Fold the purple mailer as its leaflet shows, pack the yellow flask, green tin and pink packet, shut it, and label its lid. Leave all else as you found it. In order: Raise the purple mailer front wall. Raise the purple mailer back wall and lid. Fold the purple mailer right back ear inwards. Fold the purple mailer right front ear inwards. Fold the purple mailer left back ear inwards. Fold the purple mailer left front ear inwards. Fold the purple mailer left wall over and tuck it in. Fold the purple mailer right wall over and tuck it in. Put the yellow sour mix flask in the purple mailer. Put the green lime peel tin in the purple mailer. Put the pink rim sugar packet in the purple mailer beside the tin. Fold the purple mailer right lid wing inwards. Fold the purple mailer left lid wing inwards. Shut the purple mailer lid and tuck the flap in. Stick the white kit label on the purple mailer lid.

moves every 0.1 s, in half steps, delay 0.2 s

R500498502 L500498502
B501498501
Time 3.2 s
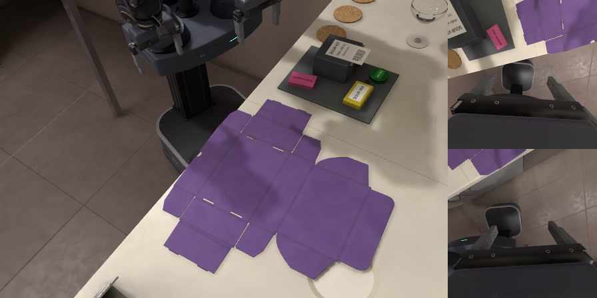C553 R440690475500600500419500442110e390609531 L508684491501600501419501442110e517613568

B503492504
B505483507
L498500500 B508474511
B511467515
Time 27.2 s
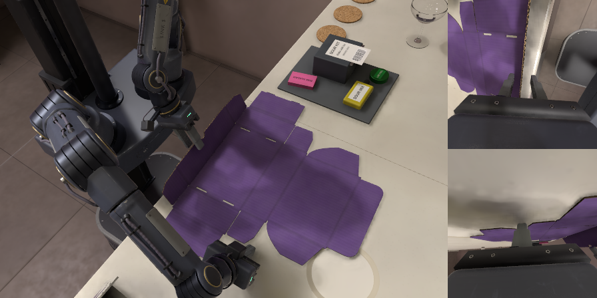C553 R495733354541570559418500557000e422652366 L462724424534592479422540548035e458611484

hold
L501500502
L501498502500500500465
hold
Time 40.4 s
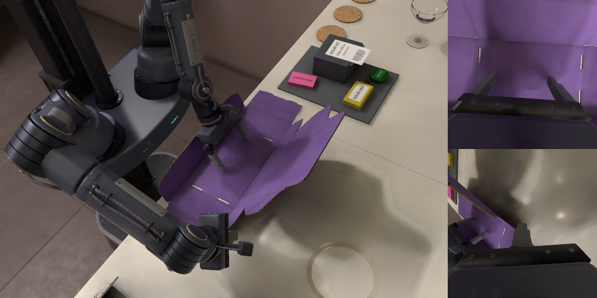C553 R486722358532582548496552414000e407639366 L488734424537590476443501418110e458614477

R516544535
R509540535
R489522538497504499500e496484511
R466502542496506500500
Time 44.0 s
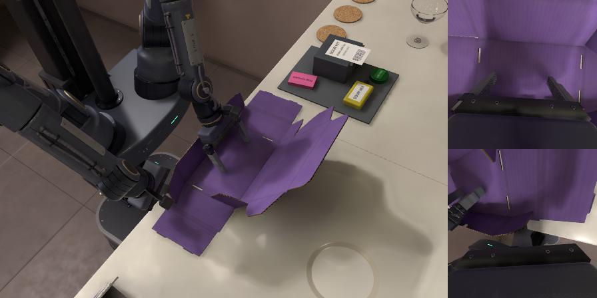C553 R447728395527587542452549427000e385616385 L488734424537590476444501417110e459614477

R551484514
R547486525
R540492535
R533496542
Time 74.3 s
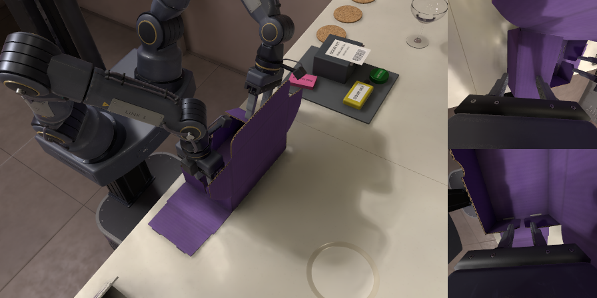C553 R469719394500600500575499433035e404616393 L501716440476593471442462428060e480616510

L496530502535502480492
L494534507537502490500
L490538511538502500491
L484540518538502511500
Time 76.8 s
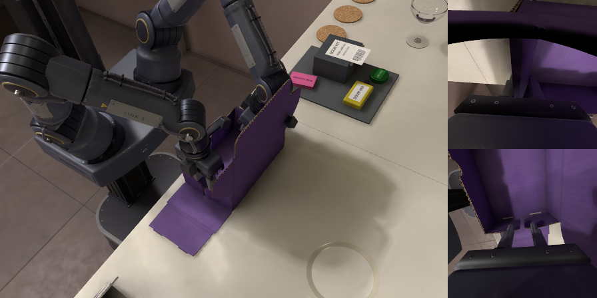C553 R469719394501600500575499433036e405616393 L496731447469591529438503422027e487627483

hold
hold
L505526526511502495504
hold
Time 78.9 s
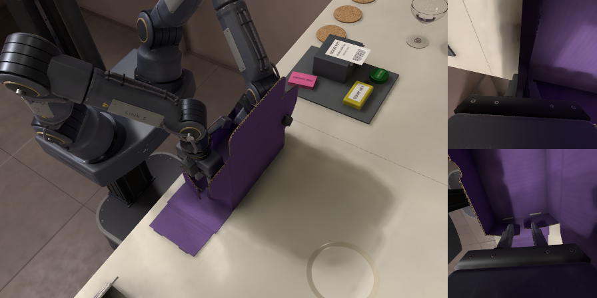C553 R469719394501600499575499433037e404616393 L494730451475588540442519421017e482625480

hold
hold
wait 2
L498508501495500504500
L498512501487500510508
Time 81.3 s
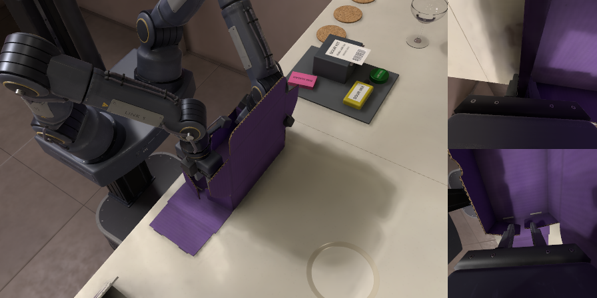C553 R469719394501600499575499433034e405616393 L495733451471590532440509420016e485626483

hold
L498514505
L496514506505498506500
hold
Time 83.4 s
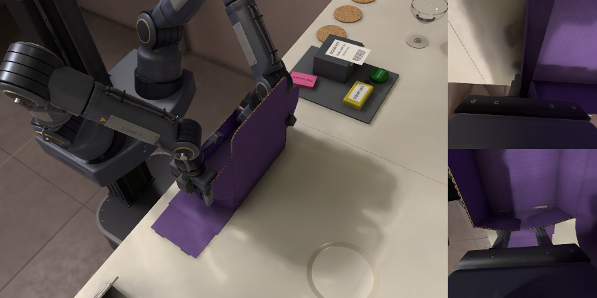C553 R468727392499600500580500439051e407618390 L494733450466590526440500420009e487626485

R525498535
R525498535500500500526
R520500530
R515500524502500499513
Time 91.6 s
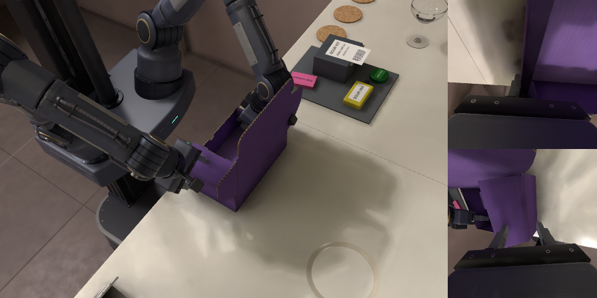C553 R467714398526590534445543428060e394612394 L495733450466590526440500420009e487626485

R503530507470498527500
R496528502473498528500
R490532502482498532493
R484534503488498536492
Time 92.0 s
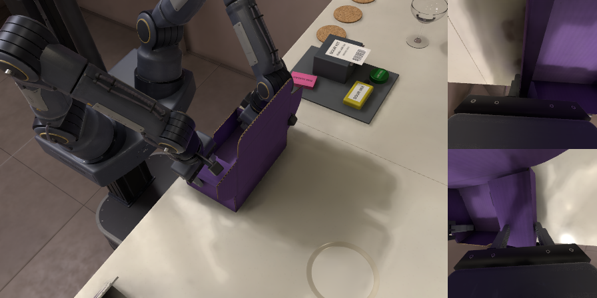C553 R469722401507599513440514421053e407612403 L495733450466590526440500420009e487626485

R480534509496500539500
R476530509502502539500
R471524509506502537500
R471520509506504537500
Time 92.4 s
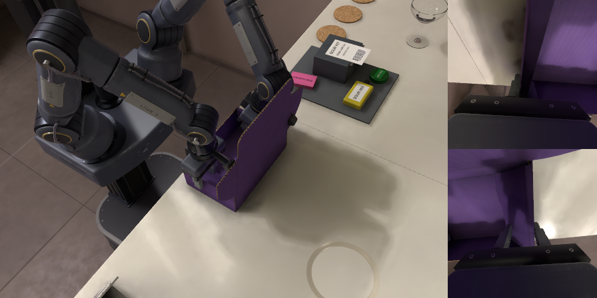C553 R466728401481598507439494421046e420617407 L495733450466590526440500420009e487626485

R467514510506504537497
R465510509505504535500
R472504506503504521490
R482502499502502508490
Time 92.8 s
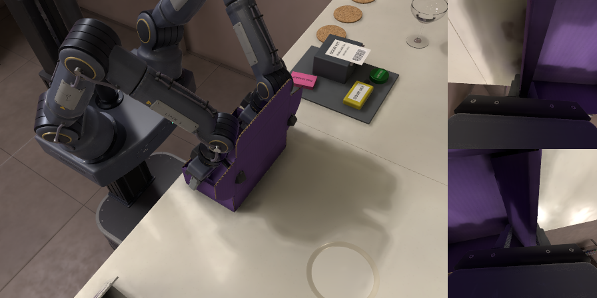C553 R460730403457590511441481422044e430624407 L495733450466590527439500421009e487626485

R487500495500500504490
R488500492500500504490
R488500492499500503490
R488500492497498503490 L496504500
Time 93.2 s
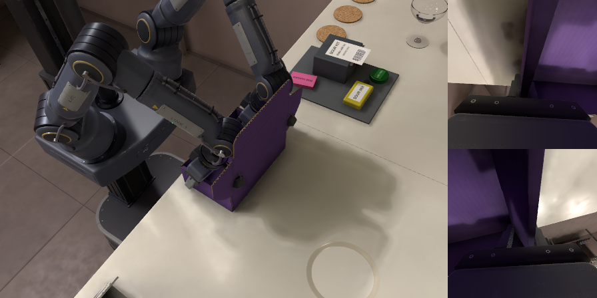C553 R459730402455589513440481422034e430624407 L495733450466590527439500421009e487626485

R489500494495498504490
R491500495498500505490
R492502497498500505490
R493502499497498503490
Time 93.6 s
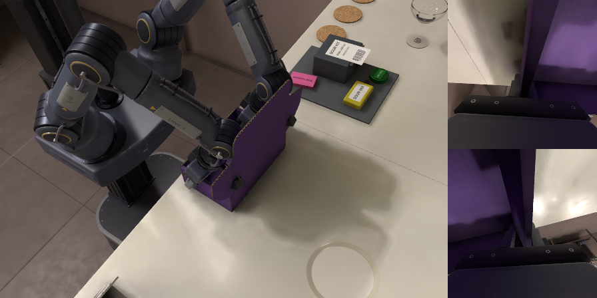C553 R458730402455589513440481422025e429624406 L494733450466590527439501421009e487626485

R496502502497498503490
R496502502497500503490
hold
hold
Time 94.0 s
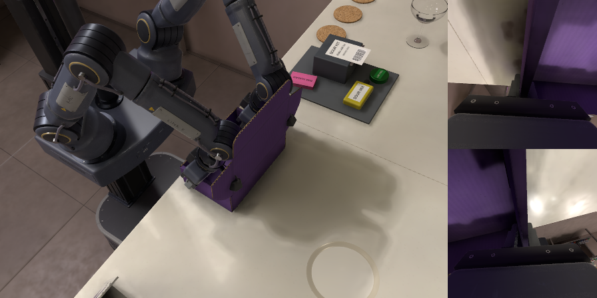C553 R457730401455588513440481422018e429624406 L494733450466590527439501421009e487626485

R497508503506498495500
R496514502515498489510
R496514502
R496512500504500498504
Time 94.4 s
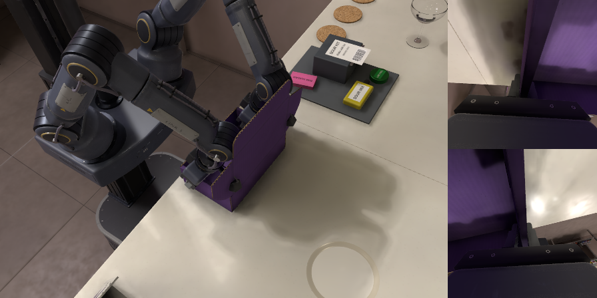C553 R458731401460590519439490421014e427623403 L494733450466590527439501421009e487626485

R495516498
R495518498502498499500
R495514498
R493516499
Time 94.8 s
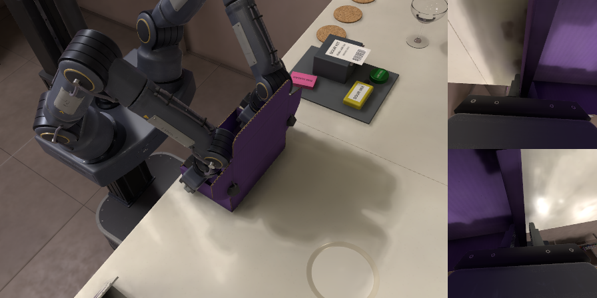C553 R458733401461590519439491421026e427624402 L494733450466590527439501421009e487626485

R493514499
hold
R492512502
R493514503 L496504500500498500523
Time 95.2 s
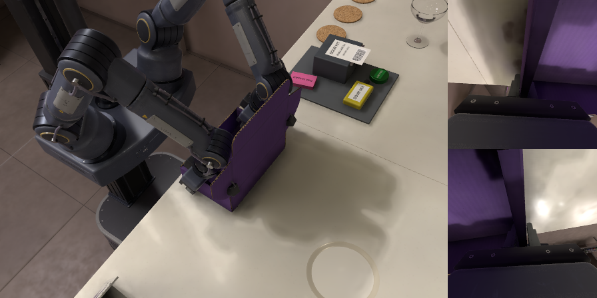C553 R458734401463591518440491421019e427624402 L494733450466590527439501421009e487626485

R494514505505502506503
hold
hold
R490512502
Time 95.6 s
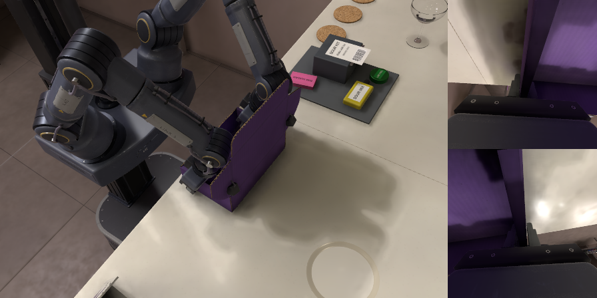C553 R458734401464592518439491421019e427623402 L494733450466590526439501421030e487626485

R490512502507500510503 L496502502501500502500
hold
hold
hold
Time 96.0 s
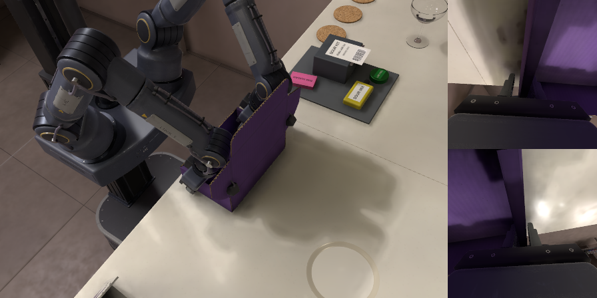C553 R458734401464592517439491421022e427623402 L494733450466591526440500420032e487626485

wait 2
R496478502503500497510 L502468499494500492500
R501444502498500486500 L506436495485502481500
R505418502494500477500 L507414492479502474500
R508412498490500474500 L508414494479502474540
R509416491489498472500 L520426506481500473540
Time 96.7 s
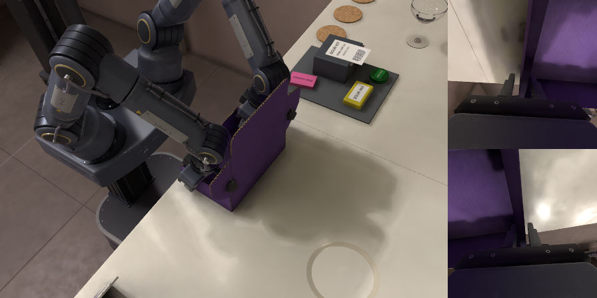C553 R459725401473595515439495421025e417617404 L496723449477596518439500421032e480618493

R503426483492500473500 L533444520482500475540
R488444459496500473500 L550466541482500475540
R474462437502500475500 L562482560483500477537
R465470424504502476500 L569490570484500479500
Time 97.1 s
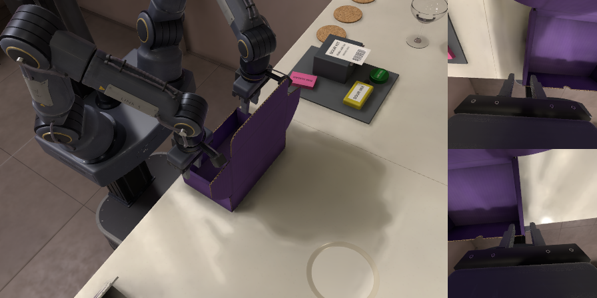C553 R460711398491599509438502421032e399609405 L501711451493600506439500421049e471611508

R469472426503508477518 L572490566484498479500
R479482455501534488500 L579496543493486485500
R490494483505564502500 L589500517504472494500
R499500498507580510500 L597504502510464498500
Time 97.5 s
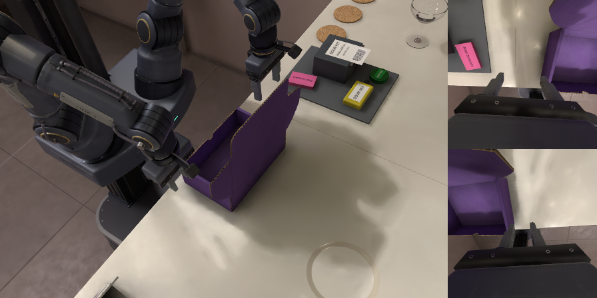C553 R454704383508599511436514424032e385608402 L516709464508600494440500420079e468610518

R500500500507586510500 L594502499510458498500
R499498503507586510500 L558500502504442498500
R497500503506582508500 L518498501495424498500
R496500502507584510500 L500498500492414497500
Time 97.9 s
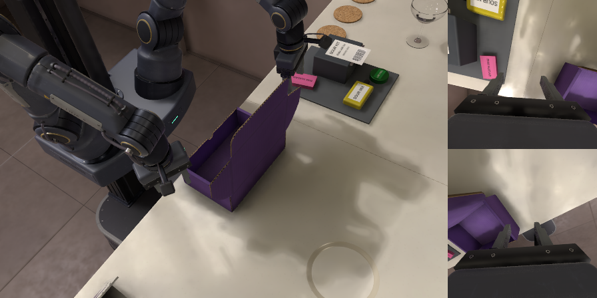C553 R454704382508599511405511471050e386608403 L535709465509600503464506407079e477614508

R499498498510582507500 L498498501492414497500
R508488479516560501500 L498500501492414497500
R514478458523538494500 L504500500492416497500
R516474449528526489500 L537500499498434496500
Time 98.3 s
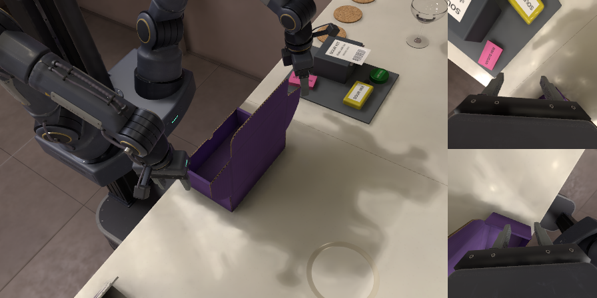C553 R454703381510599514406505533050e387607404 L536709465510599503531500405079e475613505

R518474448528524489500 L575500501505452496500
R518472448529522491500 L595502501509462496500
R518472448530522493500 L598502504508462494500
R517470446532522494500 L599500501507462492500
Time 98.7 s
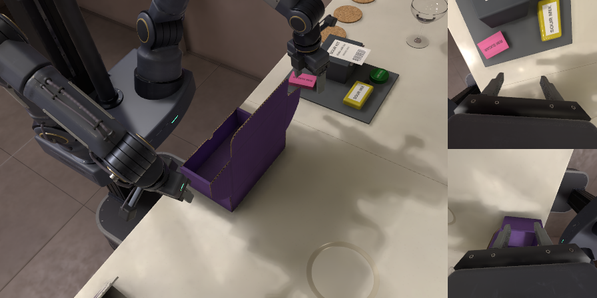C553 R458699371519594528413503548050e392610398 L546709465510599508563500422079e481618496

R517472450531520495500 L592500504507466492500
R510482469518512496500 L555500501505480496500
L521500502503492497500
hold
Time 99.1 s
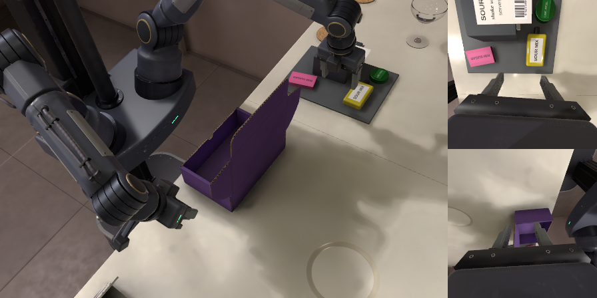C553 R462693360528585545421494561050e398615391 L566710465511598517581501441079e491629486

hold
L498498501
hold
hold
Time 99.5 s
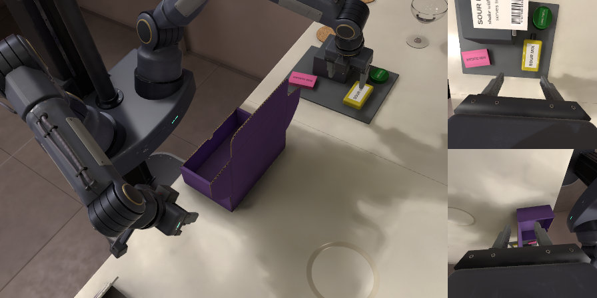C553 R462693360529585545421495561050e398615391 L566710465512598517581500442079e491629486

hold
hold
L497498503
hold
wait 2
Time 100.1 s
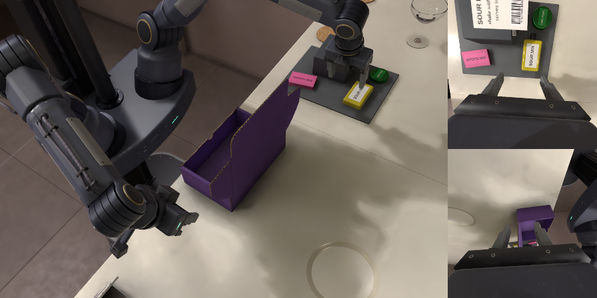C553 R462693360529585545421495561050e398615391 L566709465512598517581500442079e490629486

B502504500
B508514500
B515526500
B518532500
B515527501
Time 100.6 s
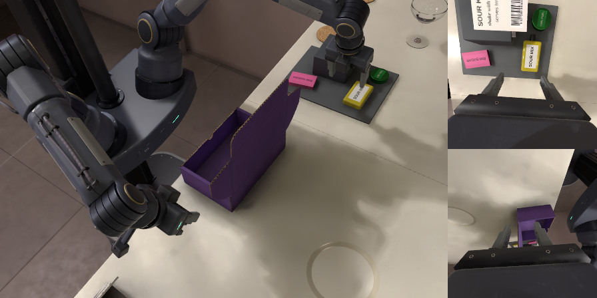C553 R464693362529585545421495561050e404615394 L569709466513598518581500442079e496629489

B508514501
hold
hold
L497498499
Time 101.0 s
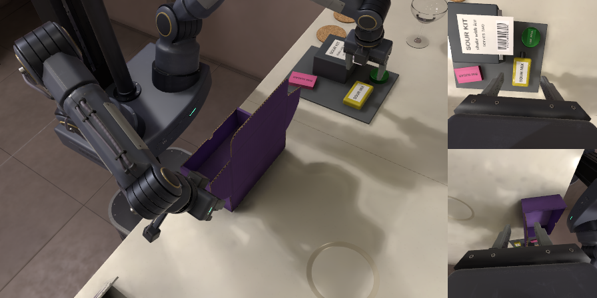C553 R475693367529585544421495561050e411615397 L579710472512598517581500442079e503629493

hold
hold
hold
hold
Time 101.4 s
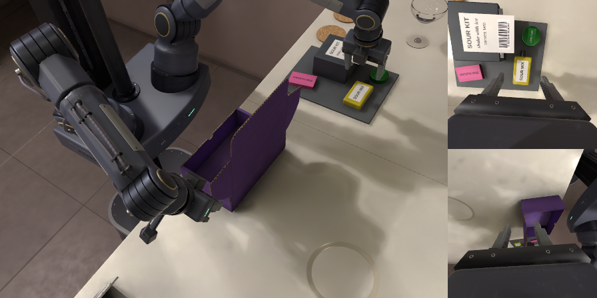C553 R475693367529585545421495561050e411615397 L579710472512598517581500442079e503629492

L498538501
L499578498
L499602498
L501592497
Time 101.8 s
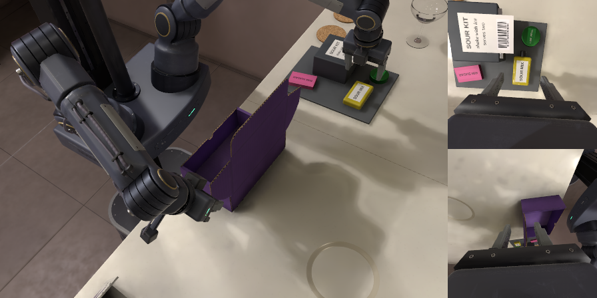C553 R474693367529585545421495561050e411615397 L579715471512598517581500442079e505631491

L498570501498502501500
L498540501
L499516503
hold
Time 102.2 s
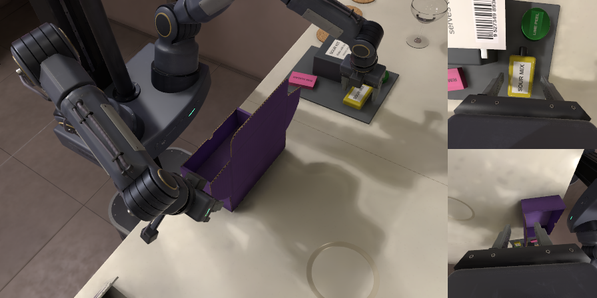C553 R475693367529585545421495561050e411615397 L579732471512598517581500441079e509637488

hold
L498498501499500498460
L498498501499500498460
L498498501500500500460
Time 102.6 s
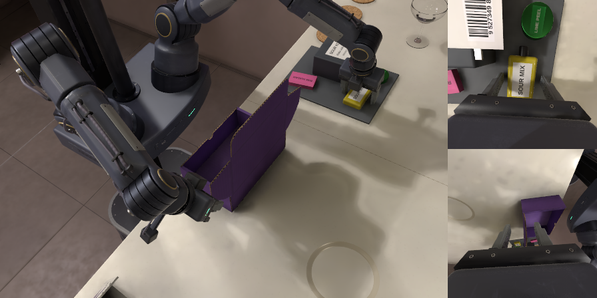C553 R475693367529585545421495561050e411615397 L579733471512598517581500441079e509637488

hold
hold
L499498503500500500460
L500498500500500500490
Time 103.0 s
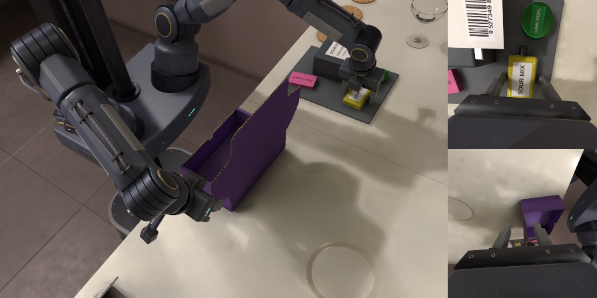C553 R475693367529585545421495561050e411615397 L579733471512598517581500441056e509637488

L500498500500500500490
L498498501500500500490
hold
hold
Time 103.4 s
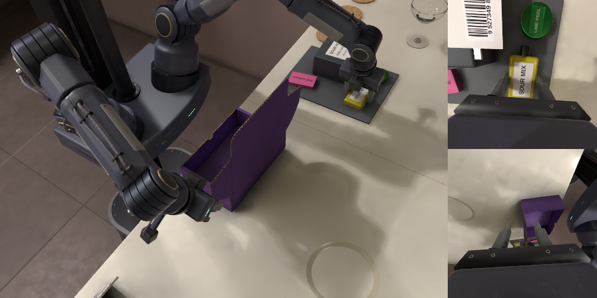C553 R475693367529585545421495561050e411615397 L579733471512598517581500441056e509637488

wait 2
L498452501
L498408501
L494382501
L485392500500502500500
L464418499500508500500
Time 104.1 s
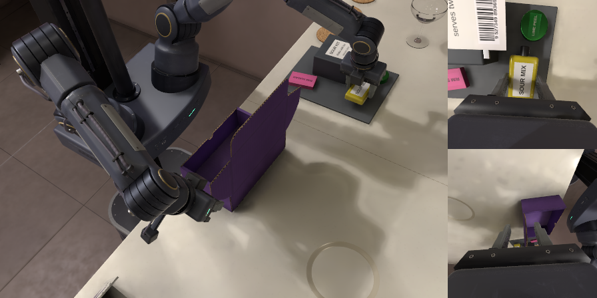C553 R475693367529585545421495561050e411615397 L579722471512598517581500441056e505631491

L444448497500516500500
L438476495502526499500
L446492496502532499500
L450500496500538500500
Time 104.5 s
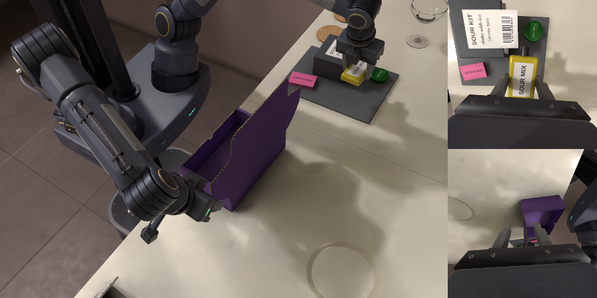C553 R475693367529585545421495561050e411615397 L571707470514598516576500435056e496622496

L453500497500538500500
L452500496500538500500
L451500494500540500500
L454498495500538500500
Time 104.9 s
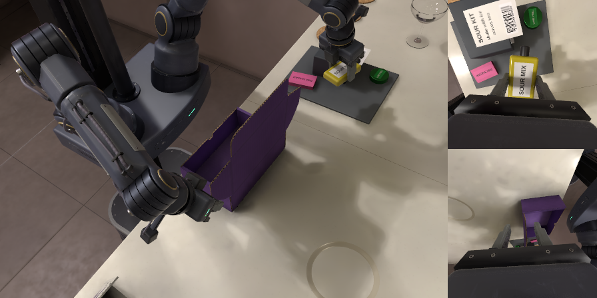C553 R475693367529585545421495561050e411615397 L561707469518598512556500417056e490616502

L452498496500538500500
L452500496500538500500
L450500496500538500500
L452500496500538500500
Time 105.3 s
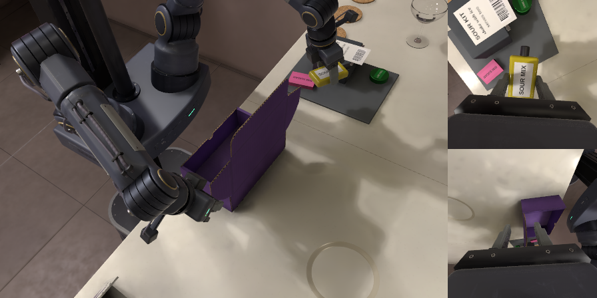C553 R475693367529585545421495561050e411615397 L550707468521598506528500404056e485612508

L450500496498538501500
L450500496500538500500
L452498496500538500500
L452498496501538502500
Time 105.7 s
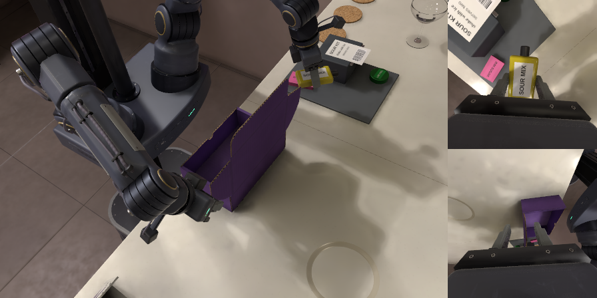C553 R475693367529585545421495561050e411615397 L541708467521598500500500400056e481610515

L450500496500540500500
L452500496500538500500
L452500496500538500500
L450500496500538500500
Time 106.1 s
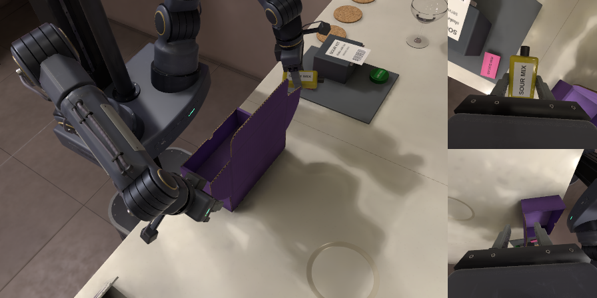C553 R475693367529585545421495561050e411615397 L531708466520598494473500404056e477608521

L451500498500538500500
L450500496500538500500
L449500490498536501500
L446502459498522501500
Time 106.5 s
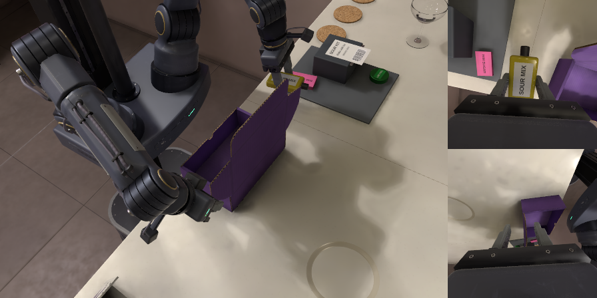C553 R475693367529585545421495561050e411615397 L521708465518598489447500415056e474608526

L444502424501508502500
L443504403
L445504402
L443504403
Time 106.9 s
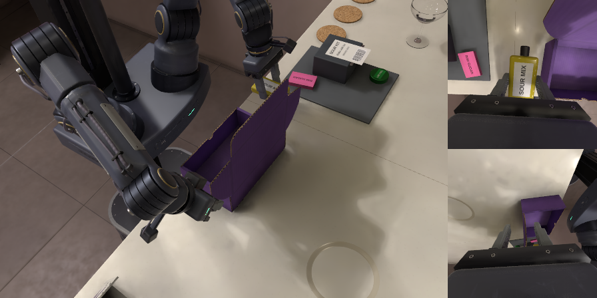C553 R475693367529585545421495561050e411615397 L511709454516598488439500421056e475608519

L445508408
L454538428
L468570453
L483596477
